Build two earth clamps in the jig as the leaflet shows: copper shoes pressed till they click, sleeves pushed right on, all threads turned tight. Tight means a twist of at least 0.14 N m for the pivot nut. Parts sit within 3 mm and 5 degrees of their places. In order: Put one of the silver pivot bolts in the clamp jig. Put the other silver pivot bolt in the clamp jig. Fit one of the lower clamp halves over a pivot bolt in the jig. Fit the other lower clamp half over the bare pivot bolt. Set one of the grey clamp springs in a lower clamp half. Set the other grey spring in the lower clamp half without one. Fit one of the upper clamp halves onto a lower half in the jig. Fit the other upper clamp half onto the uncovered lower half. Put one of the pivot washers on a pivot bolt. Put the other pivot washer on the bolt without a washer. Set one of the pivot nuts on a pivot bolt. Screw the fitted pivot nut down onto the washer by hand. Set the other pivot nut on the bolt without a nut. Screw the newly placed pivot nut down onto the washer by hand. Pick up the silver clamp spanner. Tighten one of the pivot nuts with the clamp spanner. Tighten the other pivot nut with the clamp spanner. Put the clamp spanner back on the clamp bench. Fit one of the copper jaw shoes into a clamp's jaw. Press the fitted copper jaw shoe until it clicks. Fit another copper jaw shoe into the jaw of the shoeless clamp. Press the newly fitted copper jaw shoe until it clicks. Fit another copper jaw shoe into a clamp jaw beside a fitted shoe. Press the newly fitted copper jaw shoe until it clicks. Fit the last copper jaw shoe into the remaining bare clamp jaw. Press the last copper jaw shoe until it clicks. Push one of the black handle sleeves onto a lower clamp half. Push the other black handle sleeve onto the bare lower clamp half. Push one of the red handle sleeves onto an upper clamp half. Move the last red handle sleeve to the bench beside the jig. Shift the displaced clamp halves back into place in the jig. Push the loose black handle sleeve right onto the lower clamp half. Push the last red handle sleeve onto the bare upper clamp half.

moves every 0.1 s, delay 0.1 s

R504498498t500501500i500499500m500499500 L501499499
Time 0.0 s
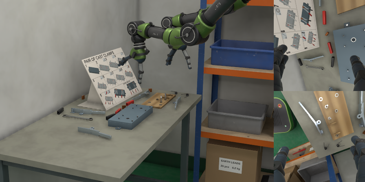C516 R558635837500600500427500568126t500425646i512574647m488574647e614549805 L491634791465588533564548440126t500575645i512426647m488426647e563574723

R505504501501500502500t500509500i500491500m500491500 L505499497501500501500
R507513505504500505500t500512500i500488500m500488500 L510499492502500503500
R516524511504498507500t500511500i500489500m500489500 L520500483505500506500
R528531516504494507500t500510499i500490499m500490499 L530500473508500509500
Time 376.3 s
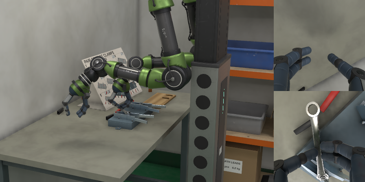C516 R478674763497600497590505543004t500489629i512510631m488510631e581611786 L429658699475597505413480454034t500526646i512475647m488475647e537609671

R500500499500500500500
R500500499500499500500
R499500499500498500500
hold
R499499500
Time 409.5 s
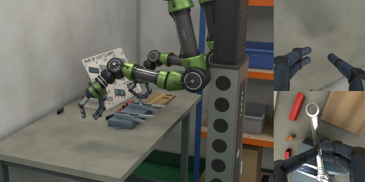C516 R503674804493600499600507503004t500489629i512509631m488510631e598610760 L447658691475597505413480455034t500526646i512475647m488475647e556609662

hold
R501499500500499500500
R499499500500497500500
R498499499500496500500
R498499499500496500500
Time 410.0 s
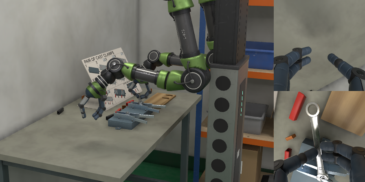C516 R503674804493600499600507506004t500489629i512510631m488510631e597610761 L447658691475597505413480455034t500526646i512475647m488475647e556609662

R499499500500497500500
R499499502m500483489
R499499504
R498499506
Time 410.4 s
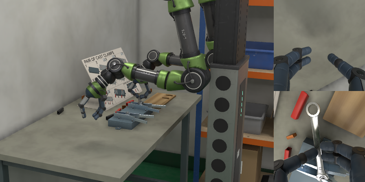C516 R502674804493600499599507508004t500489629i512510631m488510631e597610761 L447658691475597505413480455034t500526646i512475647m488475647e556609662

R498499508
R497499511
R497499511
R497498510
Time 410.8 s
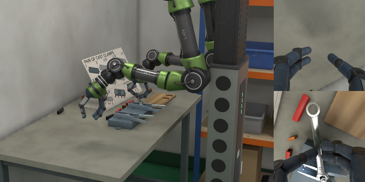C516 R502674807493600499599507508004t500489629i512510631m488510631e594611761 L447658691475597505413480455034t500526646i512475647m488475647e556609662

R498496506
R499493503
R499484500500498500500
R498475498501495501500
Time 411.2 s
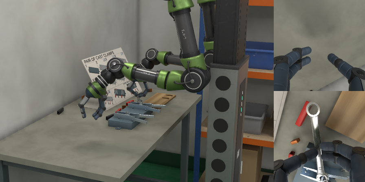C516 R501672808493600499599507509004t500489629i512510631m488510631e593611762 L447658691475597505413480455034t500526646i512475647m488475647e556609662

R495463494502487502500
R493456490502479503500
R490462487503471503500
R488475484504467504500
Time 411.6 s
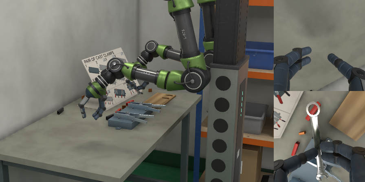C516 R498658805490600500594509534004t500489629i512510631m488510631e592612763 L447658691475597505413480455034t500526646i512475647m488475647e556609662

R487488483505465504500
R487495483505464504500
R488499484505464505500
R488500484505464505500
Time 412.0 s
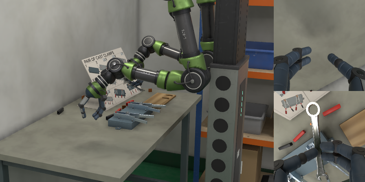C516 R493656800485599501571510570004t500489629i512510631m488510631e588613767 L447658691475597505413480455034t500526646i512475647m488475647e556609662

R488501484506464506500
R487501484507464506500
R488501483508464506500
R488501484508465507500
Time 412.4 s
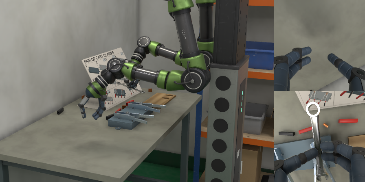C516 R489657795478598502540507592004t500489629i512510631m488510631e584613770 L447658691475597505413480455034t500526646i512475647m488475647e556609662

R488501484509464507500
R488501484509464507500
R488501484510464507500
R488501484511465507500
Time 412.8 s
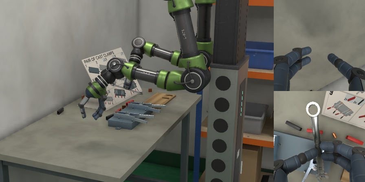C516 R484657790470595502498497600004t500489629i512510631m488510631e580614772 L447658691475597505413480455034t500526646i512475647m488475647e556609662

R488501484512465508500
R488501484512465508500
R488501484513465508500
R488501484514466508500
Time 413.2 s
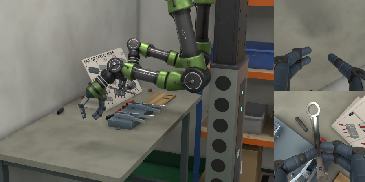C516 R479658784460592501459481589004t500489629i512510631m488510631e576614774 L447658691475597505413480455034t500526646i512475647m488475647e556609662

R488502484515466507500
R488502484515466507500
R488501484516466507500
R488500484516467507500
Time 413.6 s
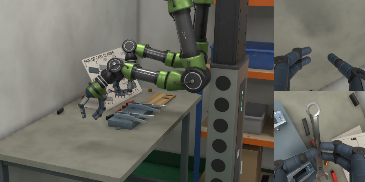C516 R474659779451587500428460556004t500489629i512510631m488510631e573614774 L447658691475597505413480455034t500526646i512475647m488475647e556609662

R488500484517467506500
R488500485518467505500
R488499485519468504500
R487499485519468503500
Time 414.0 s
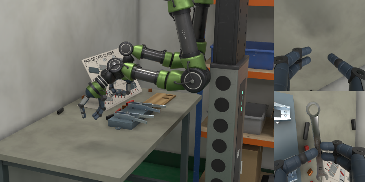C516 R470659774447585499417449521004t500489629i512510631m488510631e570613774 L447658691475597505413480455034t500526646i512475647m488475647e556609662

R488498484519468502500
R488498484519468501500
R488497484519469499500
R488497484519469498500
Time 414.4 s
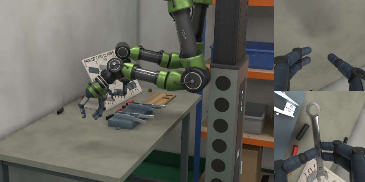C516 R465659768448585498418449472004t500489629i512510631m488510631e565613773 L447658691475597505413480455034t500526646i512475647m488475647e556609662

R488496483518470497500
R487496483518470496500
R487495483518470495500
R488495483518470494500
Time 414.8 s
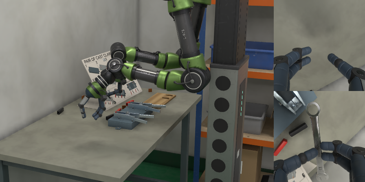C516 R460658763453588498431461439004t500489629i512510631m488510631e559612770 L447658691475597505413480455034t500526646i512475647m488475647e556609662

R488495484517471494500
R489496484516472494500
R491497487513476496500
R494497490510482497500
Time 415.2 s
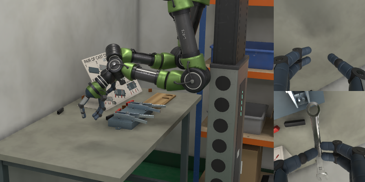C516 R456656758459591500453480414004t500489629i512510631m488510631e553611767 L447658691475597505413480455034t500526646i512475647m488475647e556609662

R497498495
hold
R501499500501499500500
hold
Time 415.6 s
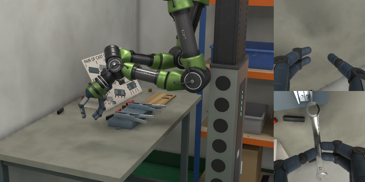C516 R455656757461592502461485409004t500489629i512510631m488510631e552610766 L447658691475597505413480455034t500526646i512475647m488475647e556609662

hold
hold
B503500500
B513500500
B527501500
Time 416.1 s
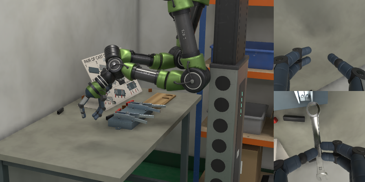C516 R454656757461592502461485409004t500489629i512510631m488510631e550610767 L446657692474596506413480455034t500526646i512475647m488475647e554609663

R497501502 B539501500
B547501501
B551501501
B549501500
